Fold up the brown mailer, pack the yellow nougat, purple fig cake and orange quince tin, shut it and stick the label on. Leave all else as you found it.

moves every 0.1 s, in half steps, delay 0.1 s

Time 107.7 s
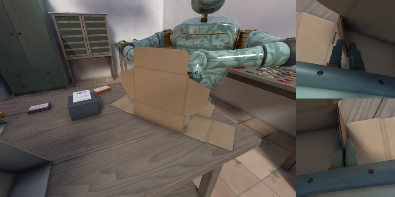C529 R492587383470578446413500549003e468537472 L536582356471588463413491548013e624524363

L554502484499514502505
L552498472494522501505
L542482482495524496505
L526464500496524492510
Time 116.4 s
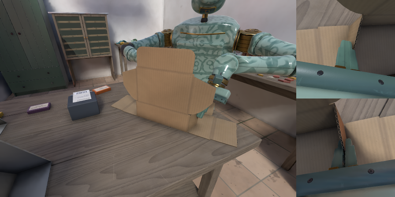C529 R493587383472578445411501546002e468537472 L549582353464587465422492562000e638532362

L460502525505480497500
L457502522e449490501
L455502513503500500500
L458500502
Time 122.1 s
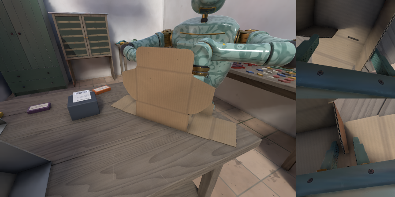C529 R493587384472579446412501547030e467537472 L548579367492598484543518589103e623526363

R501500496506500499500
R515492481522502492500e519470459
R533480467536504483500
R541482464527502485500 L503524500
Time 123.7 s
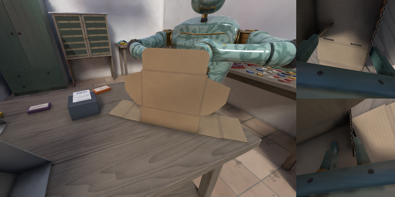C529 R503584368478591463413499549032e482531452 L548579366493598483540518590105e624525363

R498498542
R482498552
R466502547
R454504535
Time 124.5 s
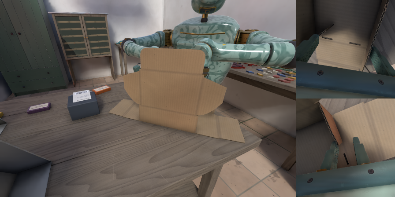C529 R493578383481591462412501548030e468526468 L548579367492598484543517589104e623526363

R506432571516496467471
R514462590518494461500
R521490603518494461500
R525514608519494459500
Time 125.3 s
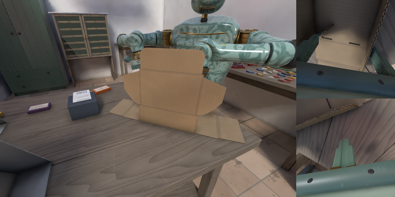C529 R499575416527594481417533545000e459529494 L548579367492598484543517589104e623526363

hold
hold
hold
hold
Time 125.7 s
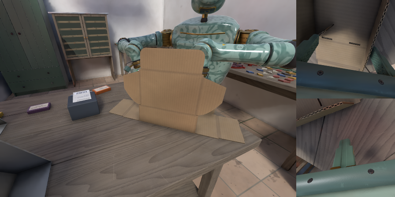C529 R499580417530594483417534545000e459531494 L548579367492598484543517589104e623526363

hold
hold
R501500498
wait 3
R479500478
R460498456503500500500
R462500445
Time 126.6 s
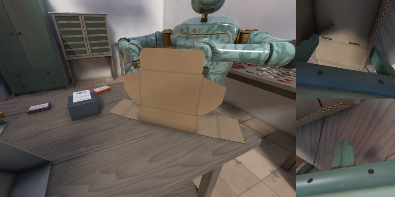C529 R497580414530594483417534545000e460531491 L548579367492598484543517588104e623526363

R476500440
R491500437
R508500435
R525500439
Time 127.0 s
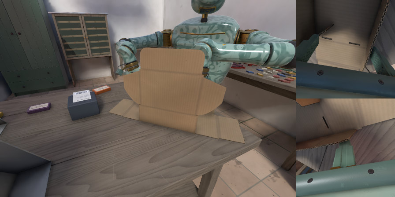C529 R492580403530594484418534545000e462531482 L548579367492598484543517588104e623526363

R540500445
R546502457
R549504470
R546504483499502502500
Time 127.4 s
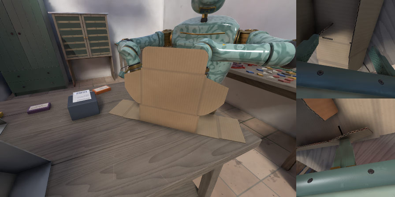C529 R500580392530594484417534545000e468531470 L548579367492598484543518589104e623526363

R545504492
R542502502
R535500507
R528500509
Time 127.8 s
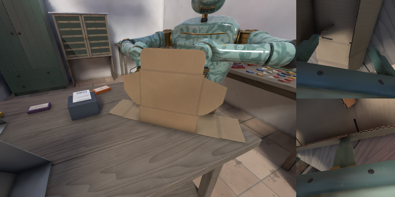C529 R509580391529594484418534546000e469531468 L548579367492598484543518589104e623526363

R519502508
R509502505
hold
hold
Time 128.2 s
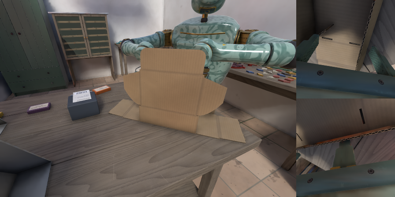C529 R513580393529594483418534546000e469531468 L548579367492598484543518589104e623526363

hold
R473502489
R449502481
R436502488500500497500
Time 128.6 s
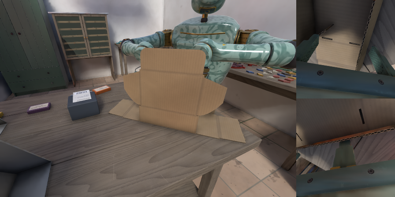C529 R510580392529594484418534546000e469531468 L548579367492598484543518589104e623526363

R438502502
R444504517500500500500
R448502528500500503500
R431488540505500509500
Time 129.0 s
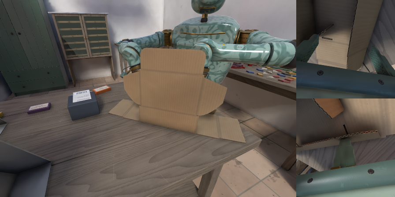C529 R497580393531594483418535545000e466531474 L548579367492598484543518589104e623526363

R409476545509500517500
R393482543511500521500
R388496536513500523500
R386510532514500521500
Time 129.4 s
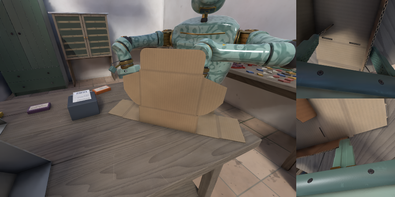C529 R477577403519598489415522547000e462526481 L548579367492598484543518589104e623526363

R392524527512500520500
R417556521511500521500
R450582515511500521500
R479570504509498515500
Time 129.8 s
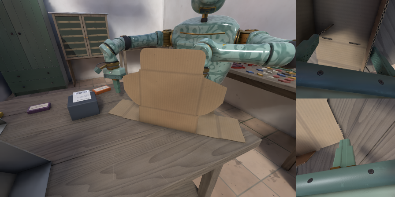C529 R459583408507600496413508548000e462528482 L548579367492598484543518589104e623526363

R494544501
R501528498500500503500
R501520498
R500516497
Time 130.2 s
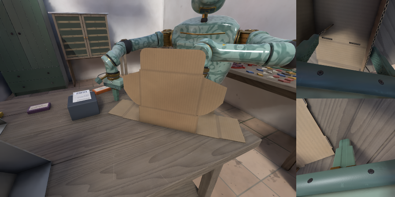C529 R456593409500600500412500548000e463533480 L548579367492598484543518589105e623526363

hold
hold
R504514495
R511508493
R512504491
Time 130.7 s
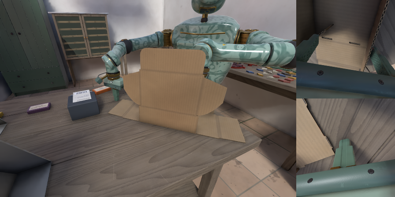C529 R456593409499600500412499548000e463532480 L548579367492598484543518589105e623526363

R508504493
hold
R502504497
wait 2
R504502495
hold
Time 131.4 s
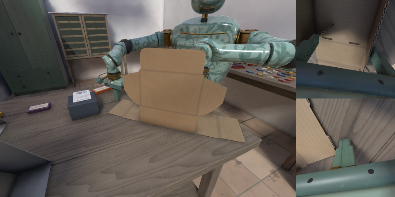C529 R457593408500600500412500548000e463532479 L548579367492598484543518589104e623526363

R502500497
R502500497
R502500497
R504502495
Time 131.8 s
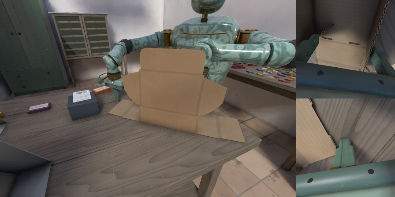C529 R458593408500600500412500548000e463532479 L548579367492598484543518589104e623526363

hold
R501502498
hold
hold
hold
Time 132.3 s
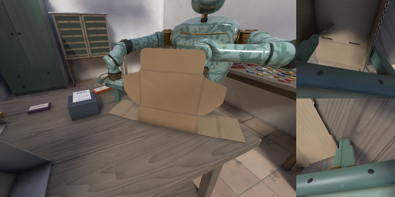C529 R459593407500600500412500548000e463532479 L548579367492598484543518589104e623526363

R501500498
R502500497
R504502495
R504502495
R505502497
R507500495
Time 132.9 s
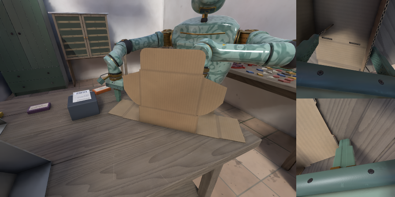C529 R460593407500600500412500548000e464532478 L548579367492598484543518589104e623526363

hold
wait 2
R502502497
R504502495
R505502497
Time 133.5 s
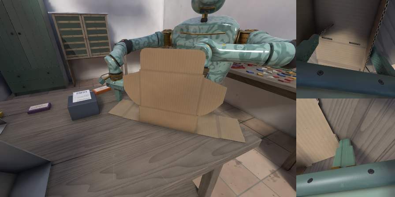C529 R460593407500600500412500548000e464532478 L548579367492598484543518589104e623526363

R505500497
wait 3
R505494497
R505488497
R507480495
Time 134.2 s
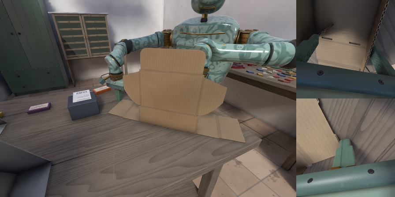C529 R460592407499600500412499548000e464532478 L548579367492598484543518589104e623526363

R508474493
R511468493
R512464491
R515462491
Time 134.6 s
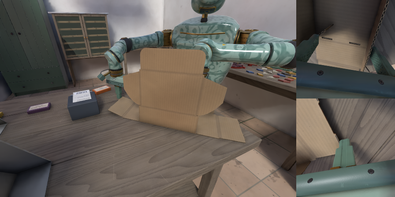C529 R461587406499600500412499548000e464529478 L548579367492598484543518589104e623526363

R517464488
R521466486498500499500
R522468484
R521476486
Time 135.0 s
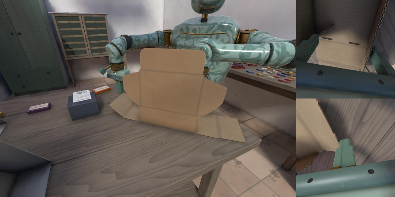C529 R465579404500600500412500548000e464524476 L548579367492598484542518589105e623526363

R520486488
R521494486
R521500486
R522506484
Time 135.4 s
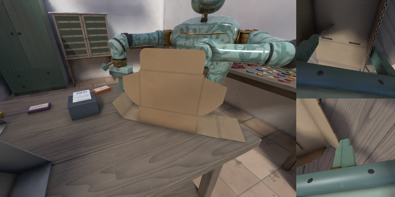C529 R469575402500600500412500548000e465522474 L548579367492598484542518589104e623526363

R525510484
R525500484
R524482486
R525468484
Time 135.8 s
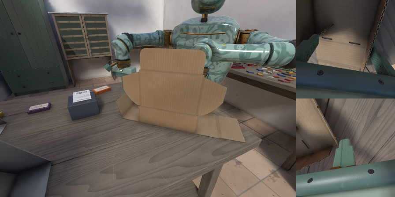C529 R474575400500600500412500548000e467522471 L548579367492598484542518589104e623526363

R528460481498500496520
R528462481493500487500
R529466482487500475535
R536478480485500470500
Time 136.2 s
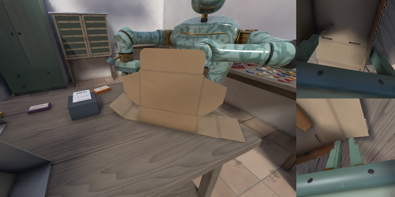C529 R480567396506600496412507548033e467519470 L548579367492598484543518589104e623526363

R543488475485500470535
R538502477483500466500
R528512484482500465500
R515512491486502476500
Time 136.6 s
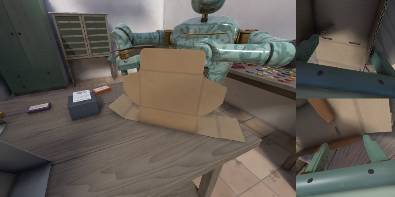C529 R487564392526596486416529546070e467522471 L548579367492598484543518589104e623526363

hold
hold
hold
hold
